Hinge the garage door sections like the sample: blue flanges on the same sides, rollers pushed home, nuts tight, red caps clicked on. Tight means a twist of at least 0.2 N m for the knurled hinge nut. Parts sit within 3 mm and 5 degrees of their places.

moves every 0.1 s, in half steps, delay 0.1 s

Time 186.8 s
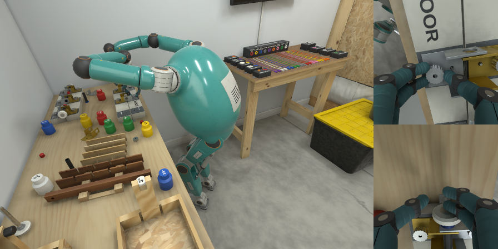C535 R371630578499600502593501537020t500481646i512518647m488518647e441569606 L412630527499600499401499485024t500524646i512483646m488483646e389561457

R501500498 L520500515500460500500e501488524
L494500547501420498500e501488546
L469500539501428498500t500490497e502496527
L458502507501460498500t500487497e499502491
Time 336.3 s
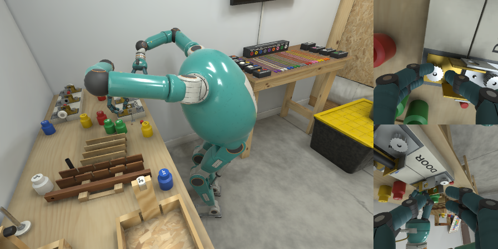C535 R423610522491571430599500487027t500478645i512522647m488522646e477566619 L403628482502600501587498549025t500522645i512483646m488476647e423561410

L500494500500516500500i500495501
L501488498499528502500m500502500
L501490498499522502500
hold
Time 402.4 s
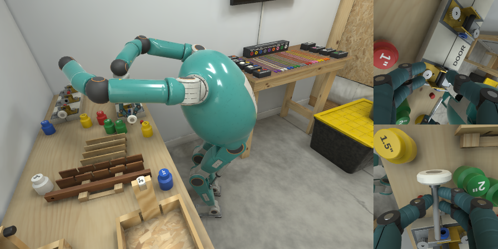C535 R425627457500600499406500466005t500489645i512511646m488511647e436561531 L389610484534587536558450564029t500523645i512478646m488477647e421568410

R500508500
hold
hold
R500502500498498499500
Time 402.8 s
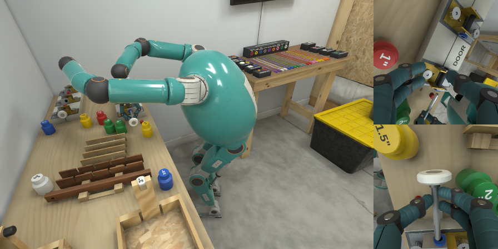C535 R425628457500600500407500464005t500489645i512511646m488511647e436561530 L389610484534587536558450564029t500523645i512478646m488477647e421568410

R499504502
R497506501496498498500
R498506499497498497500e500500506
R500504500
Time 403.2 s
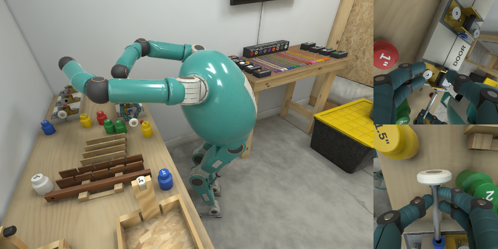C535 R425629457501600498407501463005t500489645i512511646m488511647e436562532 L389610484534587536558450564029t500523645i512478646m488477647e421568410

R500502500
R499502502
R498498506
R496498509
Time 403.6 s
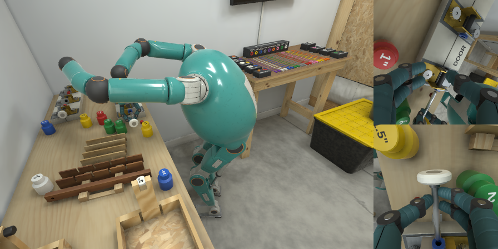C535 R425629458502600498407501463005t500489645i512511646m488511647e436562532 L389610484534587536558450564029t500523645i512478646m488477647e421568410

R495500511
R495500511
R496498509
R496498509
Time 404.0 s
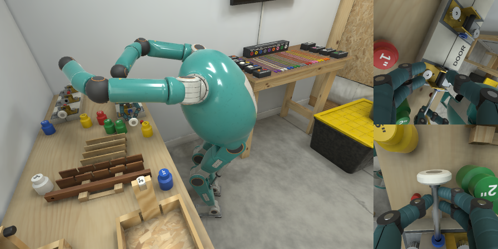C535 R424629460502600498407501463005t500489645i512511646m488511647e435562534 L389610484534587536558450564029t500523645i512478646m488477647e421568410

R496500509
R495500511
R495500511
R495500511
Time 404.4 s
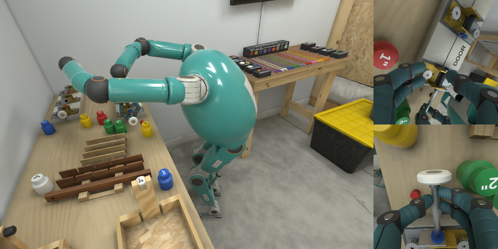C535 R423629462502600498407501463005t500489645i512511646m488511647e435562536 L389610484534587536558450564029t500523645i512478646m488477647e421568410

R498500510
R496498509
R496498509
R495498511
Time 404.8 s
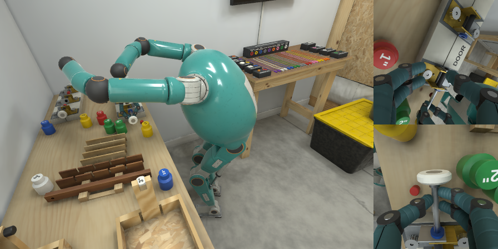C535 R422629464502600498407501463005t500489645i512511646m488511647e434562538 L389610484534587536558450564029t500523645i512478646m488477647e421568410

R495500511
R496500509
R496500509
R495498511
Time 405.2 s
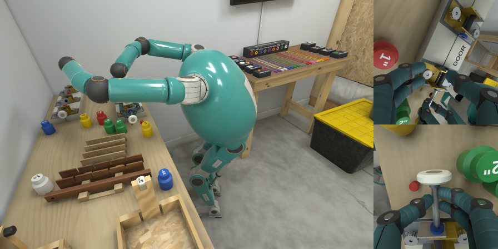C535 R421629466502600498407501463005t500489645i512511646m488511647e434562540 L389610484534587536558450564029t500523645i512478646m488477647e421568410

R495498511
R496500509
R496500509
R495498511
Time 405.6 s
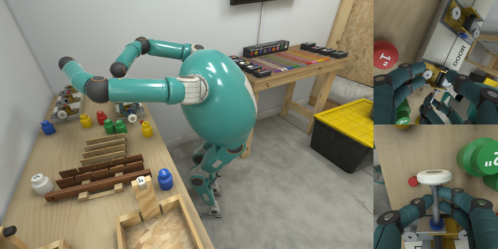C535 R420629468502600498407501463005t500489645i512511646m488511647e434562542 L389610484534587536558450564029t500523645i512478646m488477647e421568410

R495498511
R496500509
R496500509
R497500507
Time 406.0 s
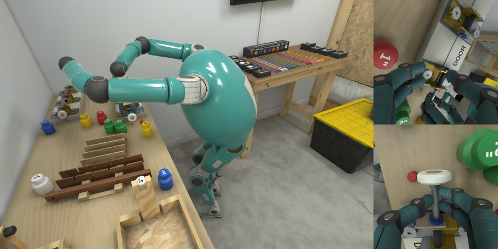C535 R419629471502600498407501463005t500489645i512511646m488511647e434562544 L389610484534587536558450564029t500523645i512478646m488477647e421568410

hold
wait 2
Rt500508497i500493497m500493497
R500498500t500499500i500499500m500499500
Rt500499500i500502500m500502500
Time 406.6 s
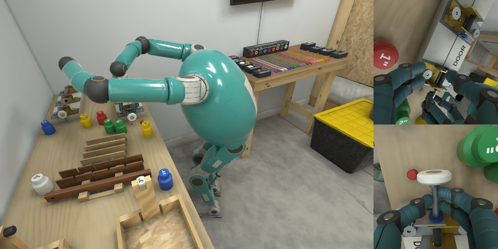C535 R419629471502600498407501463006t500488645i512511646m488511647e434562545 L389610484534587536558450564029t500523645i512478646m488477647e421568410

Rt500498500i500503500m500503500
Rt500497500i500505500m500504500
Rt500495500i500506500m500506500
hold
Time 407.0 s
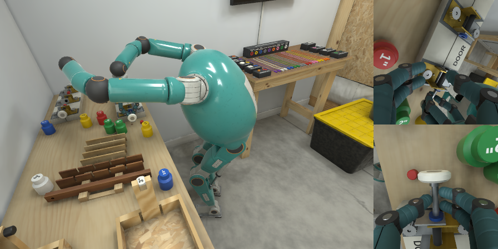C535 R419629471502600498407501463011t500485646i512514646m488514647e434562545 L389610484534587536558450564029t500523645i512478646m488477647e421568410

Rt500497500
Rt500498500
hold
hold
hold
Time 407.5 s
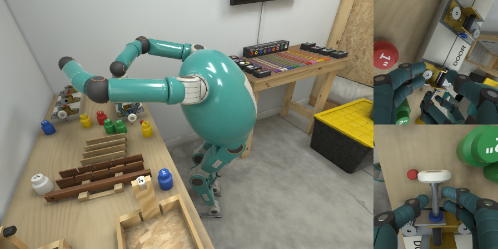C535 R419629471502600498407501463020t500481646i512518646m488518647e434562545 L389610484534587536558450564029t500523645i512478646m488477647e421568410

R500492500
R500478500
R502462496
R506454490
R515460474
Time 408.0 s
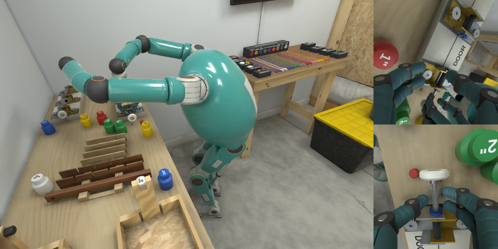C535 R420623471502600498407501463020t500481646i512518646m488518647e435558544 L389610484534587536558450564029t500523645i512478646m488477647e421568410

R528476453
R539492442
R543506442e512490451
R536520459e506502464
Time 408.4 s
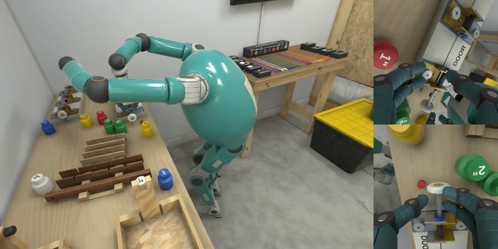C535 R426619461502600498407501463020t500481646i512518646m488518647e437556534 L389610484534587536558450564029t500523645i512478646m488477647e421567410

R520540482e498516484
R506548500
R500536506
R496526516
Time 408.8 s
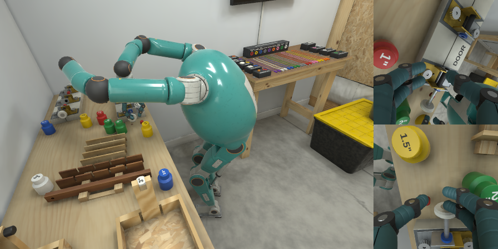C535 R430628458502600498407501463020t500481646i512518646m488518647e436560532 L389610484534587536558450564029t500523645i512478646m488477647e421567410

R489510528
R486502535
R484500539
R485500537
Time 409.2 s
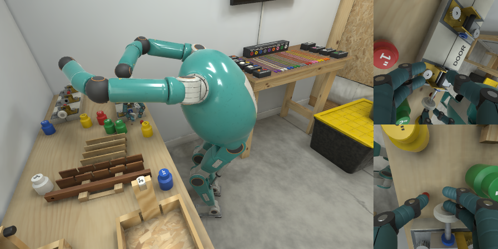C535 R428629463502600498407501463020t500481646i512518646m488518647e435560539 L389610484534587536558450564029t500523645i512478646m488477647e421567410

R487500531
R489500526
R492500520
R495500513
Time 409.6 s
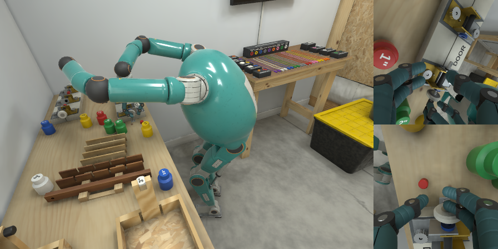C535 R425629470502600498407501463020t500481646i512518646m488518647e434561545 L389610484534587536558450564029t500523645i512478646m488477647e421567410

hold
Rm500499499
hold
hold
R502500496
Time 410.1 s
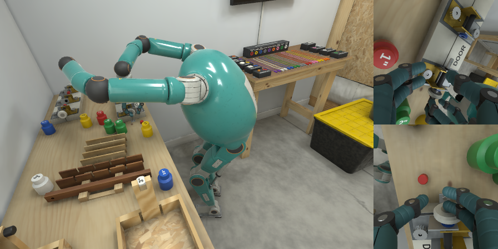C535 R425629471502600498407501463020t500481646i512518646m488518646e434561545 L389610484534587536558450564029t500523645i512478646m488477647e421567410

R503494493
R502464494500502500500
R501430498500506500500m500501501
R499404502500518500500e520444504
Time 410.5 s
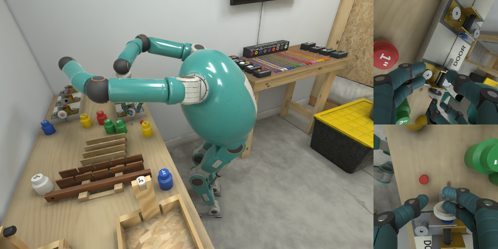C535 R425622470502600498406501465020t500481646i512518646m488518646e435557544 L389610484534587536558450564029t500523645i512478646m488477647e421567410

R498390506500528500500e524436504
R493386517500534500500e525440508
R483392530502534501500e525446517
R469420554503534499500e519464534
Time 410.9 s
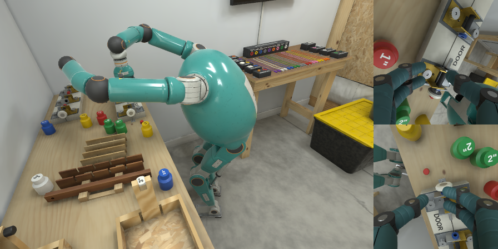C535 R422596475501600498400500490020t500481646i512518646m488519647e441544547 L389610484534587536558450564029t500523645i512478646m488477647e421568410

R456442575501534498500e515474552
R447470591501534498500e510492565
R444490600502534501500
R443500602502534501500
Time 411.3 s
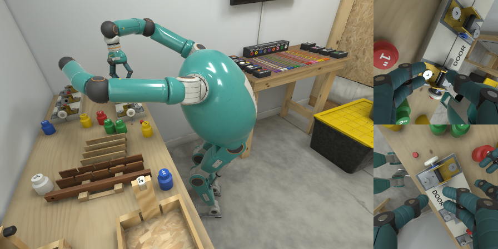C535 R411590495501600498401501516020t500481646i512518646m488519647e443542560 L389610484534587536558450564029t500523645i512478646m488477647e421568410

R441500601502534501500
R442502599502532501500
R443508597502532501500
R449534587502534501500e507518546
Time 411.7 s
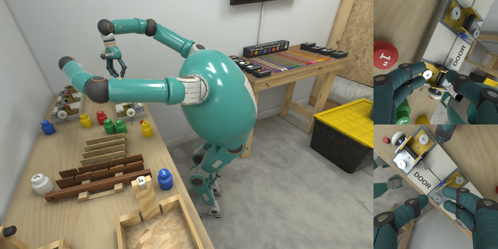C535 R400591514500600499407501537020t500481646i512518646m488519647e445544572 L389610484534587536558450564029t500523645i512478646m488477647e421568410

R460566572502534501500e502526542
R474586541502532501500e497530529
R489590517502528501500
R497556503502516501500
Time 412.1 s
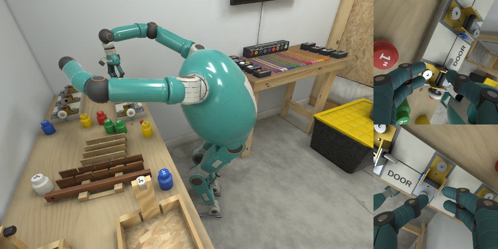C535 R394607524500600500419500558020t500481646i512518646m488519647e444551579 L389610484534587536558450564029t500523645i512478646m488477647e421568410

R500520500
hold
hold
hold
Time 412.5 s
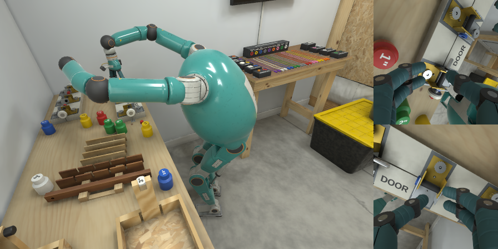C535 R394610524500600500420500560020t500481646i512518646m488519647e444552579 L389610484534587536558450564029t500523645i512478646m488477647e421567410

B500497505
B499492513
B499486522
B499480530
B499476538
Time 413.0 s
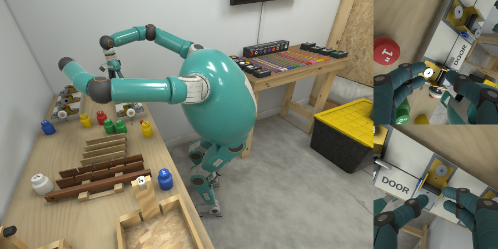C535 R393610522500600501417500556020t500481646i512518646m488519647e440552580 L390610482532587538555450567029t500523645i512478646m488477647e427568409

B498472545
B498468551
B499465554
B499464556
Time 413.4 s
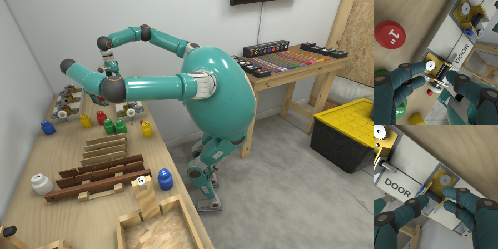C535 R392610515500600501409500542020t500481646i512518646m488519647e429552579 L395610475526587543544450575029t500523645i512478646m488477647e442568409

B499464557
B499464558
B498466554
B498469550
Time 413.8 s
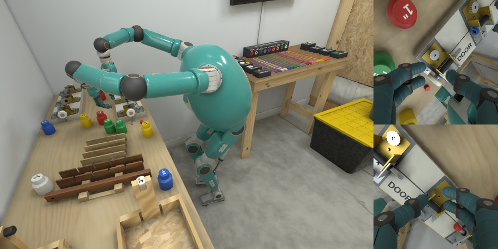C535 R391610508500600500404500528020t500481646i512518646m488519647e417552577 L400610469519587546532450581029t500523645i512478646m488477647e458568411

B499471546
B499475539
B499480532
B499485524
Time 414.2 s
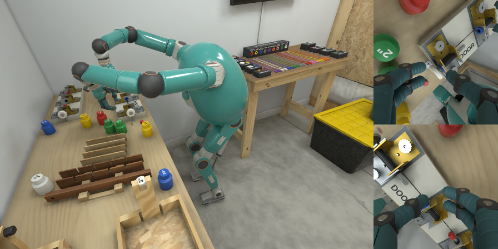C535 R391610502500600500401500514020t500481646i512518646m488519647e408552574 L406610464512587548520450584029t500523645i512478646m488477647e470568415

B499491515
B499496507
B498496507
B494491517
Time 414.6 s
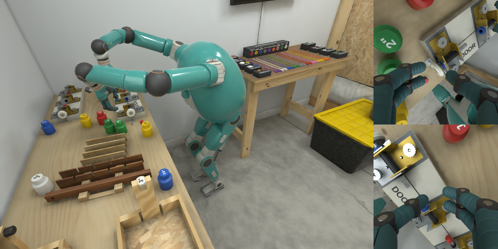C535 R391610500500600500401500511020t500481646i512518646m488519647e406552573 L408610463511587549518450585029t500523645i512478646m488477647e473568416

B489484530
B485478541
B482472550
B481468558
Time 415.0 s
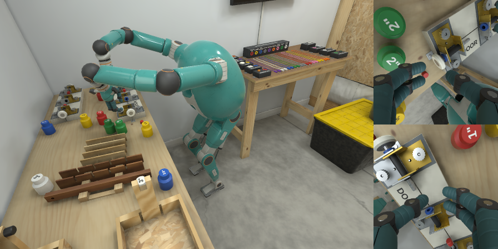C535 R398610496500600500400500499020t500481646i512518646m488519647e405552570 L418610461505587550508450586029t500523645i512478646m488477647e489568421

B479465564
B478465565
B478464566
B479465564
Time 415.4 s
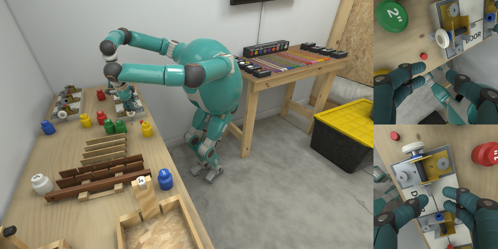C535 R408610491500600500402500482020t500481646i512518646m488519647e402552564 L434610460497587550493450586029t500523645i512478646m488477647e514568435

B481468559
B483472551
B486478542
B489484531
